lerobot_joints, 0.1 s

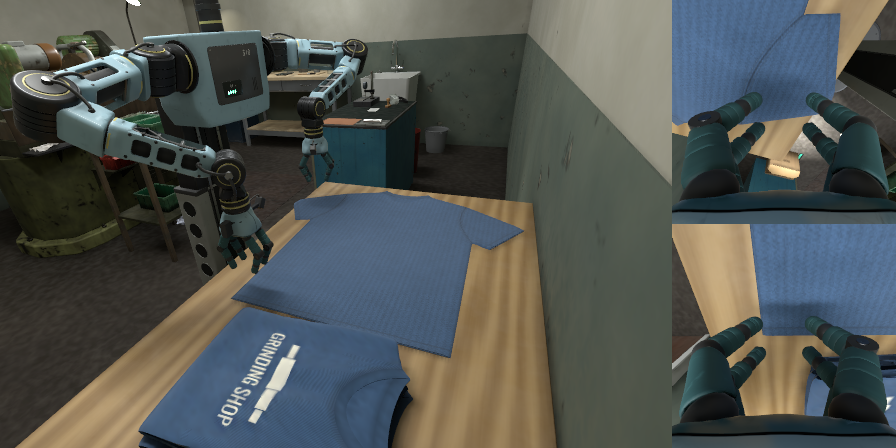R joints 72 81 -105 120 70 -63 40, 347 -337 90, 0 0 -100, 100 7 0, 41, tips 19 -29 131, 19 29 131, -19 29 131, -19 -29 131. L joints 86 46 -122 138 -119 70 -56, 262 136 115, 0 0 -100, -90 -44 0, 43, tips 19 29 131, 19 -29 131, -19 -29 131, -19 29 131. Torso joints 795. Base. Camera 858 -833 536, -43 77 -47, 89 46 -6
{"right_j1.pos": 72.1, "right_j2.pos": 81.3, "right_j3.pos": -105.1, "right_j4.pos": 119.9, "right_j5.pos": 69.8, "right_j6.pos": -63.3, "right_j7.pos": 39.9, "right_grip.pos": 37, "right_thumb_x.pos": 18.6, "right_thumb_y.pos": -28.7, "right_thumb_z.pos": 131.1, "right_index_x.pos": 18.6, "right_index_y.pos": 28.8, "right_index_z.pos": 131.3, "right_middle_x.pos": -18.6, "right_middle_y.pos": 28.8, "right_middle_z.pos": 131.2, "right_ring_x.pos": -18.6, "right_ring_y.pos": -28.8, "right_ring_z.pos": 131.2, "left_j1.pos": 86.0, "left_j2.pos": 46.0, "left_j3.pos": -122.1, "left_j4.pos": 138.2, "left_j5.pos": -119.2, "left_j6.pos": 70.0, "left_j7.pos": -55.5, "left_grip.pos": 38, "left_thumb_x.pos": 18.6, "left_thumb_y.pos": 29.4, "left_thumb_z.pos": 131.4, "left_index_x.pos": 18.6, "left_index_y.pos": -29.4, "left_index_z.pos": 131.2, "left_middle_x.pos": -18.6, "left_middle_y.pos": -29.4, "left_middle_z.pos": 131.2, "left_ring_x.pos": -18.6, "left_ring_y.pos": 29.3, "left_ring_z.pos": 131.3, "t1.pos": 794.9, "forward.pos": 0.0, "left.pos": 0.0, "turn_left.pos": 0.0}

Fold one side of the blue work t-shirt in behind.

{"right_j1.pos": 70.7, "right_j2.pos": 80.4, "right_j3.pos": -105.8, "right_j4.pos": 118.2, "right_j5.pos": 68.8, "right_j6.pos": -61.3, "right_j7.pos": 39.9, "right_grip.pos": 37, "right_thumb_x.pos": 18.6, "right_thumb_y.pos": -29.4, "right_thumb_z.pos": 131.2, "right_index_x.pos": 18.6, "right_index_y.pos": 28.5, "right_index_z.pos": 130.9, "right_middle_x.pos": -18.6, "right_middle_y.pos": 28.5, "right_middle_z.pos": 130.9, "right_ring_x.pos": -18.6, "right_ring_y.pos": -28.5, "right_ring_z.pos": 130.9, "left_j1.pos": 83.1, "left_j2.pos": 42.4, "left_j3.pos": -125.5, "left_j4.pos": 137.2, "left_j5.pos": -124.8, "left_j6.pos": 68.4, "left_j7.pos": -60.3, "left_grip.pos": 38, "left_thumb_x.pos": 18.6, "left_thumb_y.pos": 28.4, "left_thumb_z.pos": 130.9, "left_index_x.pos": 18.6, "left_index_y.pos": -29.4, "left_index_z.pos": 131.0, "left_middle_x.pos": -18.6, "left_middle_y.pos": -29.4, "left_middle_z.pos": 131.0, "left_ring_x.pos": -18.6, "left_ring_y.pos": 29.4, "left_ring_z.pos": 131.0, "t1.pos": 794.9, "forward.pos": 0.0, "left.pos": 0.0, "turn_left.pos": 0.0}
